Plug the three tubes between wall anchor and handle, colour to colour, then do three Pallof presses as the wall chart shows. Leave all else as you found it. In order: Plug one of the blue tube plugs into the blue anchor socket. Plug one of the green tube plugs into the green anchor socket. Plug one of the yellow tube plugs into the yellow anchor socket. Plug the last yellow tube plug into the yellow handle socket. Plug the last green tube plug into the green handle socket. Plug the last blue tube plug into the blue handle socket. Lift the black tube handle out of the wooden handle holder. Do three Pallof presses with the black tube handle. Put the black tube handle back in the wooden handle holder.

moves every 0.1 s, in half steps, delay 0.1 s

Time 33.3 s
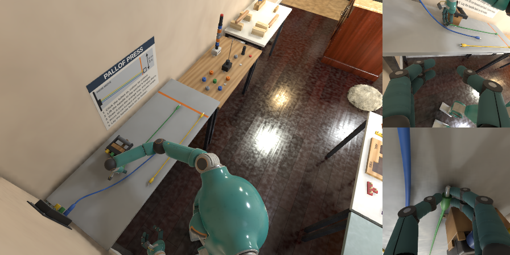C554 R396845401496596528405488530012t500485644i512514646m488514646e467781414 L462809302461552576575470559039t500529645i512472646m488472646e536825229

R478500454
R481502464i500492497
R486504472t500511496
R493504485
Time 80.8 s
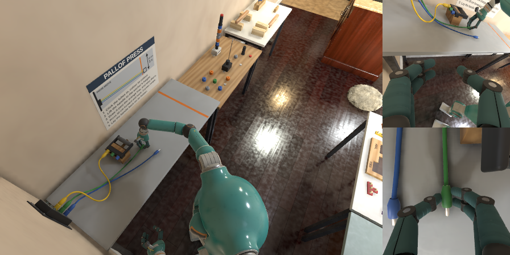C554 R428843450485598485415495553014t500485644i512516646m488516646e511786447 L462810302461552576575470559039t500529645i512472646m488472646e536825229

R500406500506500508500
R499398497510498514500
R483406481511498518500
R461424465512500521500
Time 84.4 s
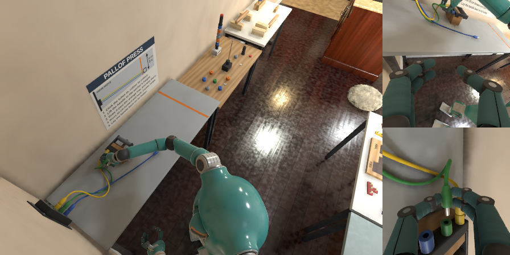C554 R375830411433573516436433538014t500485644i512516646m488516646e483792427 L462810302461552576575470559039t500529645i512472646m488472646e536825229

R508502507497496501500
R509502510497496501500
R510502508
R508502507500498500500
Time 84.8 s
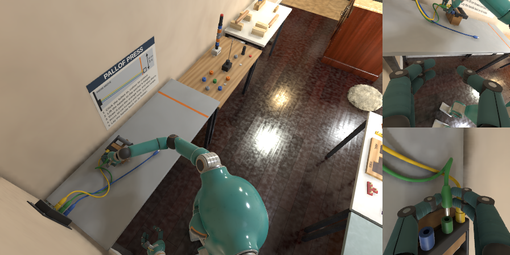C554 R376831412432572513436433538014t500485644i512516646m488516646e486792429 L462810302461552576575470559039t500529645i512472646m488472646e536825229

R506502508
R505500510
R505498510
R507500511
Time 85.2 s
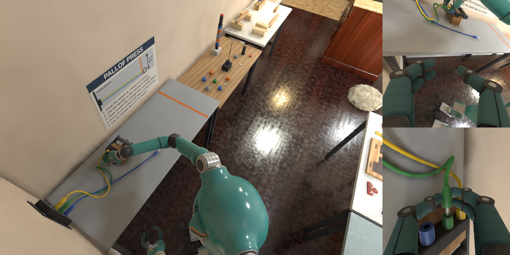C554 R377831414432572513436433537014t500485644i512516646m488516646e487792431 L462810302461552576575470559039t500529645i512472646m488472646e536825229

R507500511
R507500511
R505500510
R505500510
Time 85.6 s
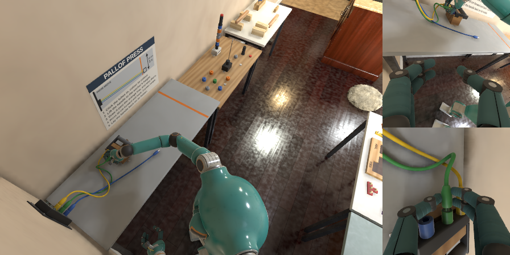C554 R379831416432572513436433537014t500485644i512516646m488516646e489792433 L462810302461552576575470559039t500529645i512472646m488472646e536825229

R506500508
R505500510t500528485i500475488
R507500511t500523489i500479491m500479491
R508500513500500500500i500478490m500478490
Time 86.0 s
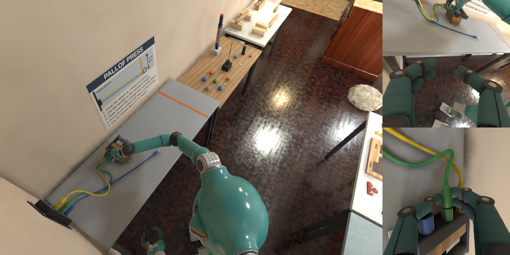C554 R380831418432572512436433537014t500485644i512516646m488516646e490791434 L462810302461552576575470559039t500529645i512472646m488472646e536825229

R509500516t500527486i500476489m500476489
R512500519t500529484i500474488m500474488
R514500522
R514502526t500530482i500476488
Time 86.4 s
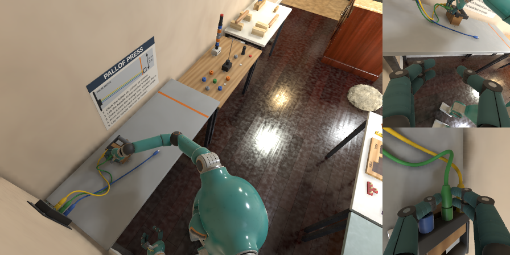C554 R380831418431572511436433538014t500485644i512516646m488516646e491791435 L462810301461552576575470559039t500529645i512472646m488472646e536825229

R517502529m500475488
R521502532
R502500501503500499500 B500500500
R502500501503500499500
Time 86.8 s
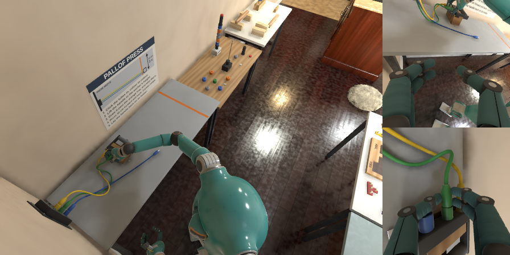C554 R380831418431572511436433538014t500485644i512516646m488516646e492791435 L462810301461552576575470559039t500529645i512472646m488472646e536825229

hold
hold
hold
hold
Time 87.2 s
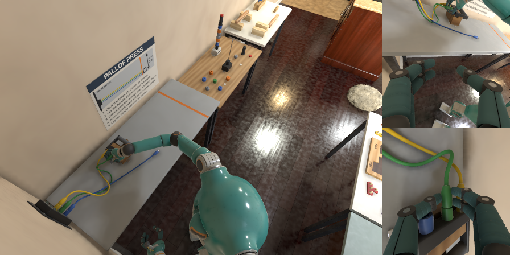C554 R380831418431572512436433538014t500485644i512516646m488516646e491791434 L462810302461552576575470559039t500529645i512472646m488472646e536825229

R499502497503500499500
R495502490
R495498490
hold
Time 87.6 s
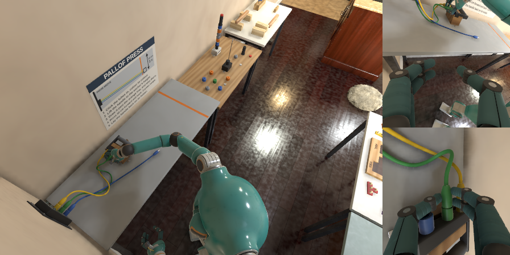C554 R379831417432572513436433537014t500485644i512516646m488516646e490792433 L462810302461552576575470559039t500529645i512472646m488472646e536825229

hold
hold
R500500500500500500500
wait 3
Rt500526486i500479490m500478490
Rt500511496i500491497m500490497
Rt500499500i500501500m500501500
Rt500498500i500502500m500502500
Rt500497500i500503500m500503500
Rt500497500i500503500m500503500
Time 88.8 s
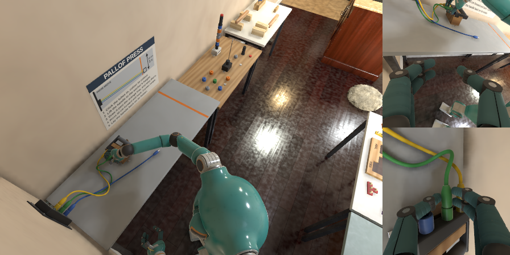C554 R379831417432572513436433537018t500483645i512518646m488518647e490792433 L462810302461552576575470559039t500529645i512472646m488472646e536825229

Rt500492500i500507500m500508500
R500500500t500492501m500507500
Ri500505500m500505500
hold
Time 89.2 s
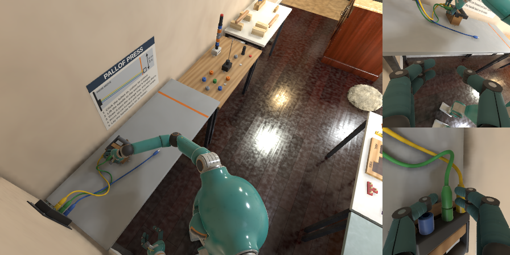C554 R379831417432572513436433537032t500475645i512524646m488525647e490792433 L462810302461552576575470559039t500529645i512472646m488472646e536825229

R500498500
R512486496t500499500i500501500
R527468490498498499500
R535446491497500497500
R537430496494500492500
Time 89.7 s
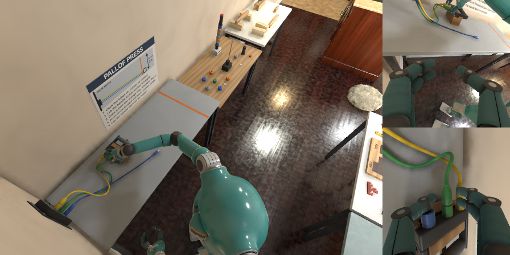C554 R382828416432572512436433537036t500473645i512526646m488526647e491790435 L462810302461552576575470559039t500529645i512472646m488472646e536825229

R549432511491500484500
R565446527488500479500
R578468537489500477500
R587488543489500477500
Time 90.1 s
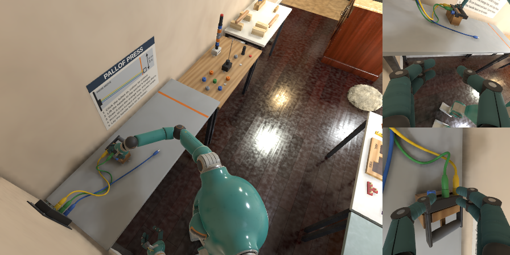C554 R393814418440579508430442541036t500473645i512526646m488526647e496781442 L462810301461552576575470559039t500529645i512472646m488472646e536825229

R590498546488500479500
R588500545488500479500
R588504545488500479500
R588510545490500480500
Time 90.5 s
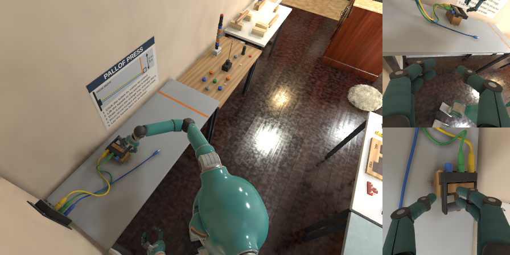C554 R412812427453588501422458546036t500473645i512526646m488526647e509775450 L462810302461552576575470559039t500529645i512472646m488472646e536825229

R587522543490502480500
R583532541488502479500
R581540543488500479500
R579544542490500480500
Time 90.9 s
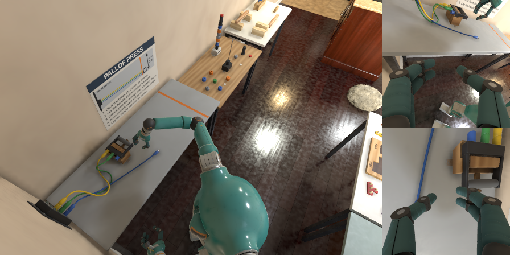C554 R432817437467594494417474549036t500473645i512526646m488526647e523776454 L462810301461552576575470559039t500529645i512472646m488472646e536825229

R576542539492500480500
R569538534491500482500
R558534528493500485500
R545526522494500487500
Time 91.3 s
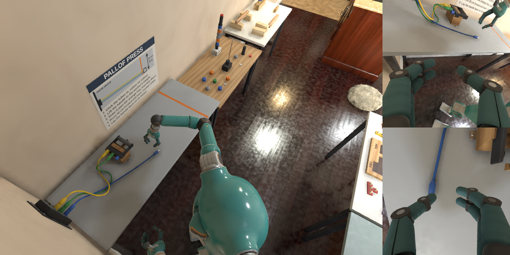C554 R448826445480597486414489550036t500473645i512526646m488526647e534779454 L462810302461552576575470559039t500529645i512472646m488472646e536825229

R527516514
R511506506
hold
hold
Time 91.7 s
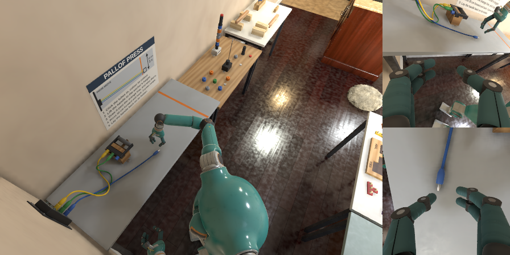C554 R455829448485598484414496550036t500473645i512526646m488526647e538780454 L462810302461552576575470559039t500529645i512472646m488472646e536825229

R495518484500514500500
R492538468500526500500
R490544461500528500500
R491540465500526500500
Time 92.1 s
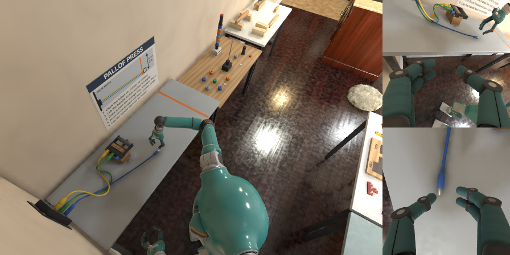C554 R454833445484598485419496558036t500473645i512526646m488526647e538782453 L462810302461552576575470559039t500529645i512472646m488472646e536825229

R494540475500520500500
R497540484500512500500
R501536492500506500500
R501528498
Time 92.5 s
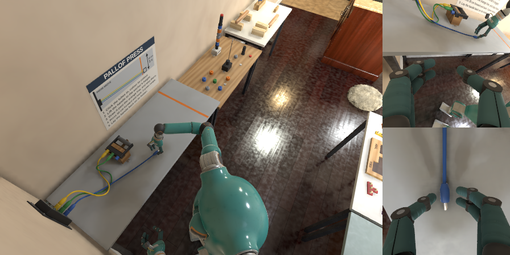C554 R453842439482598488428496570036t500473645i512526646m488526647e538787451 L462810302461552576575470559039t500529645i512472646m488472646e536825229

R500516500
hold
hold
R500504500t500508500i500492500m500492500
R503506499t500512500i500488500m500488500
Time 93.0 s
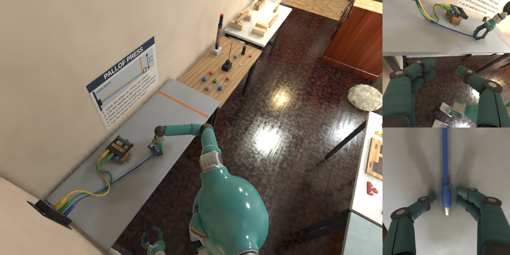C554 R453846439482598488429496571036t500473645i512526646m488526647e538789450 L462810301461552576575470559039t500529645i512472646m488472646e536825229

Rt500512500i500488500m500488500
Rt500506499i500496499m500495499
Rt500517492i500487494m500485494
R503504499t500528484i500478489m500476489
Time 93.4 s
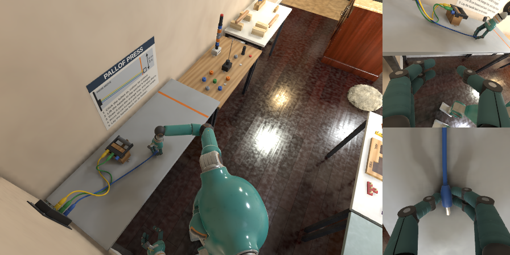C554 R453846439482598489429495570018t500483646i512517647m488519647e538789450 L462810301461552576575470559039t500529645i512472646m488472646e536825229

R503488499t500530482i500475488m500474489
R501466498i500475488
R492444497502500501500t500524487i500479491m500479492
R484432492503498503500t500520490i500482493m500482493
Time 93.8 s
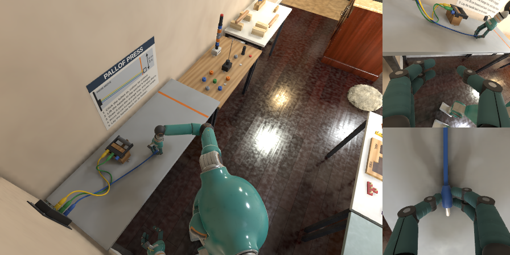C554 R453843439482598488429495570014t500485644i512516646m488517646e538788451 L462810302461552576575470559039t500529645i512472646m488472646e536825229

R461432478506496508500e466466512
R436440463511494512500e449472508
R423448454514492515500t500523488i500479491m500480491
R419452453513492517500t500526486i500477490m500477490
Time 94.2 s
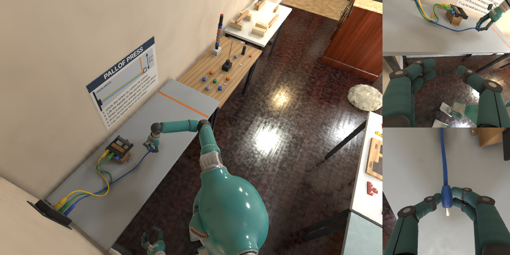C554 R445829434477597493428488568014t500485644i512516646m488517646e531782453 L462809302461552576575470559039t500529645i512472646m488472646e536825229

R416456454512492519500t500521489i500481492m500481492
R416456454514492520500t500520491i500482493m500482493
R417458452514492520500
R415462452514492520500
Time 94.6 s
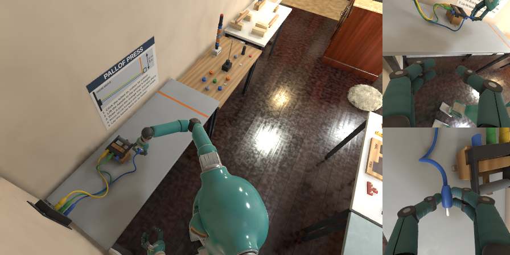C554 R427819424464593501427471561014t500485644i512516646m488517646e515777452 L462810302461552576575470559039t500529645i512472646m488472646e536825229

R413474451514494520500
R411488450512494519500t500522489i500481492m500481492
R409498450512492519500
R409504450514492520500t500525487i500479491m500479491
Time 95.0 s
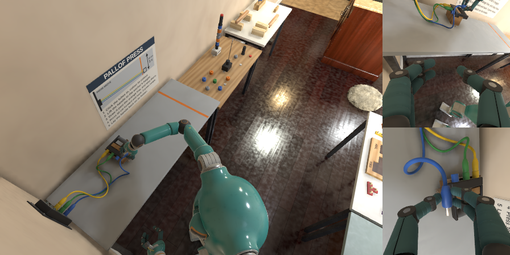C554 R408813414451587509429455554014t500485644i512516646m488516646e499776446 L462810302461552576575470559039t500529645i512472646m488472646e536825229

R411518450515492518500t500528484i500476489m500476489
R417532452515492518500t500529483i500475488m500475489
R432548464513492517500
R452558479510494514500
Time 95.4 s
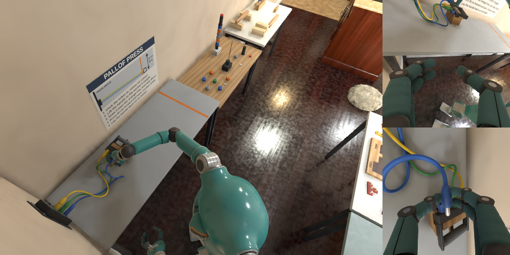C554 R388817403440578514433440544014t500485644i512515646m488516646e485783434 L462810302461552576575470559039t500529645i512472646m488472646e536825229

R479558499505496510500
R501550515502498505500
R513534524t500527485i500477489m500477489
R514520522t500521489i500481492m500481492
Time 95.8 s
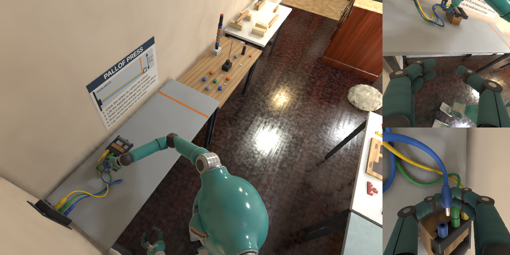C554 R382828402434573516436433538014t500485644i512515646m488516646e485790430 L462810302461552576575470559039t500529645i512472646m488472646e536825229

R508510513t500520491i500482493m500483493
R502504505
hold
hold
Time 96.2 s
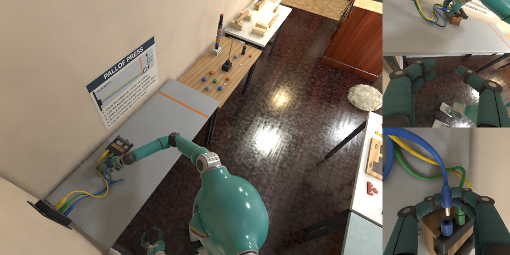C554 R384831405433573516436433538014t500485644i512516646m488516646e488790432 L462810302461552576575470559039t500529645i512472646m488472646e536825229

hold
hold
R501500503
hold
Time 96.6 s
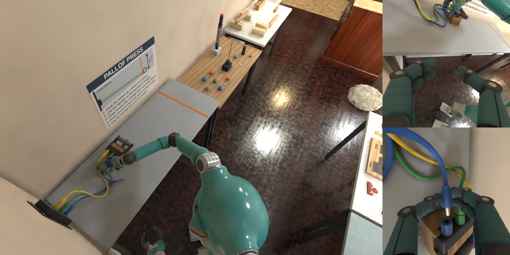C554 R384831405433573516436433538014t500484644i512515646m488516646e488790432 L462810302461552576575470559039t500529645i512472646m488472646e536825229

hold
hold
hold
hold
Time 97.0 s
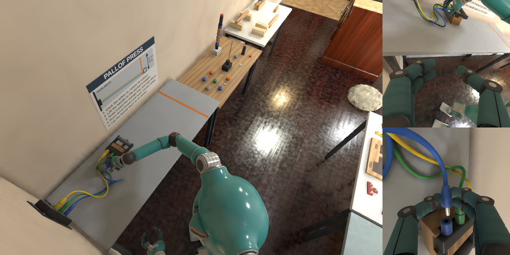C554 R384831405433573516436433538014t500484644i512515646m488516646e488790432 L462810302461552576575470559039t500529645i512472646m488472646e536825229

hold
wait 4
R504500501497500501500
R509498503495498502500
R511498506495498502500
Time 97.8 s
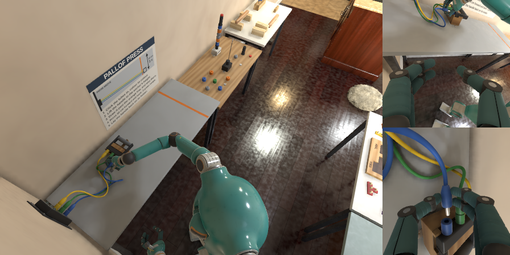C554 R384831405433573515436433539014t500484644i512515646m488516646e488790433 L462810302461552576575470559039t500529645i512472646m488472646e536825229

R508498507
R508500509
R508500509
R508500509
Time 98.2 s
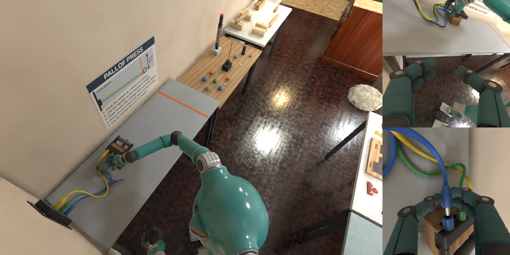C554 R386830407432572513437434540014t500484644i512515646m488516646e491790435 L462810302461552576575470559039t500529645i512472646m488472646e536825229

R505500510
R505500510
R505498510
R505498510
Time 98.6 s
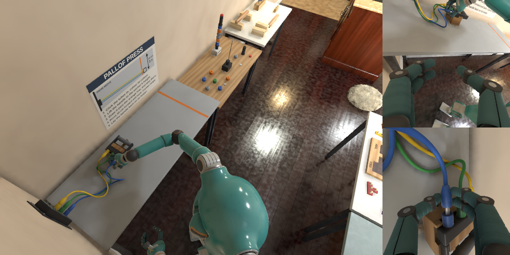C554 R387831409432572513437434540014t500484644i512515646m488516646e493789437 L462810302461552576575470559039t500529645i512472646m488472646e536825229

R507500511
R508500509
R506500508
R505498510
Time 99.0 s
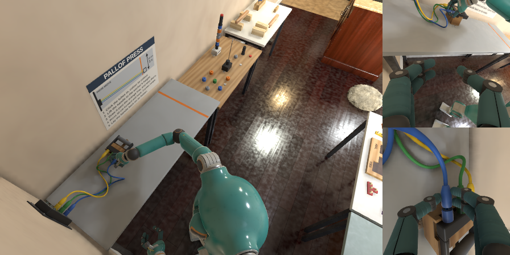C554 R389831411432572513437434540014t500484645i512515646m488516646e494789438 L462810302461552576575470559039t500529645i512472646m488472646e536825229

R507498511
R508498513t500522489i500481492m500482493
R509500516t500525486i500479490m500479491
R511500518t500528484i500476488m500477489
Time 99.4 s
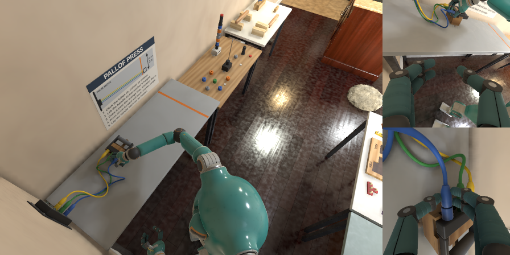C554 R389830412432572512437434540014t500484645i512515646m488516646e496788439 L462810301461552576575470559039t500529645i512472646m488472646e536825229

R513500524t500530483i500475488m500476489
R514502526503502499500t500530482i500476488m500475488
R516502529e514484515
R519500532
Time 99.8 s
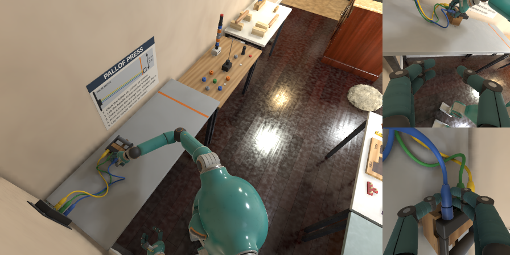C554 R389830412431572511437433540014t500484644i512515646m488516646e497787440 L462810301461552576575470559039t500529645i512472646m488472646e536825229

R503500503503502499500 B500500500
R501502503
hold
hold
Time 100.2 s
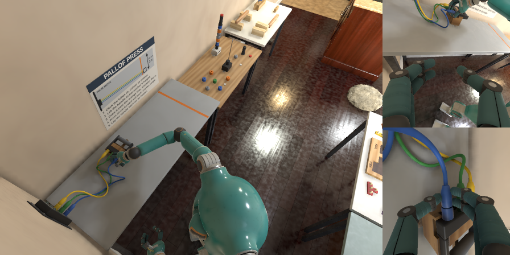C554 R389830412431572511437433540014t500485644i512515646m488516646e496787440 L462810301461552576575470559039t500529645i512472646m488472646e536825229

hold
hold
R498500499503504499500
R494500492
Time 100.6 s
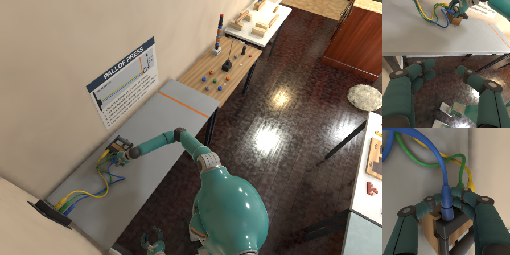C554 R389830412431572512437433540014t500485644i512515646m488516646e496787440 L462810301461552576575470559039t500529645i512472646m488472646e536825229

R495500490
Rt500527485i500478490m500478490
Rt500529483i500476488m500475488
hold
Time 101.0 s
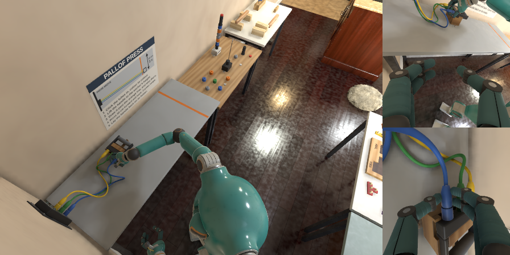C554 R388831411432572514437433540014t500485644i512515646m488516646e494788438 L462810302461552576575470559039t500529645i512472646m488472646e536825229

hold
hold
R500500500500500500500
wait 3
Rt500526486i500479490m500479490
Rt500511496i500491497m500491497
Rt500499500i500501500m500501500
Rt500498500i500502500m500502500
Rt500498500i500503500m500503500
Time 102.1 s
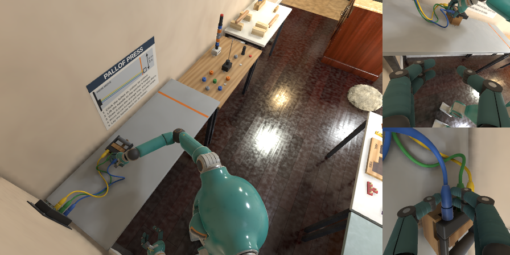C554 R388831411432572514437433540017t500483645i512517646m488517646e494788438 L462810301461552576575470559039t500529645i512472646m488472646e536825228

Rt500497500i500504500m500503500
Rt500492500i500508500m500507500
R500500500t500492500
Rm500505500
